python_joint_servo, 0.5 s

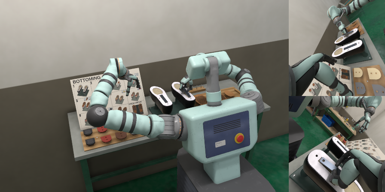R joints 92 55 -43 113 -101 92 143, 448 -38 159, -5 0 -100, 0 100 0, 6, tips 14 25 91, 15 49 92, 5 37 53. L joints 67 110 -18 115 -74 87 138, 435 286 249, 0 0 -100, -58 82 0, 81, tips 13 10 103, 18 -89 104, 3 -90 105. Torso joints 118. Base. Camera -710 601 913, 82 -27 -51, -33 -94 -4
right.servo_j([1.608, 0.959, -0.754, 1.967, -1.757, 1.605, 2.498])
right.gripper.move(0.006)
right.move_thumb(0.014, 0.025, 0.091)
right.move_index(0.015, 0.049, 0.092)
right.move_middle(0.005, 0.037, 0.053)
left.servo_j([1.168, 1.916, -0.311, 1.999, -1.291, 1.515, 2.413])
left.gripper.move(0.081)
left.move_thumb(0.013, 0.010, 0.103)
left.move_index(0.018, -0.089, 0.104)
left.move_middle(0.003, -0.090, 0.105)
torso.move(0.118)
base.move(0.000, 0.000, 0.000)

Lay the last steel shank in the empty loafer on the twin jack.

right.servo_j([1.580, 0.956, -0.764, 1.976, -1.760, 1.591, 2.503])
right.gripper.move(0.000)
right.move_thumb(0.015, 0.033, 0.087)
right.move_index(0.016, 0.042, 0.088)
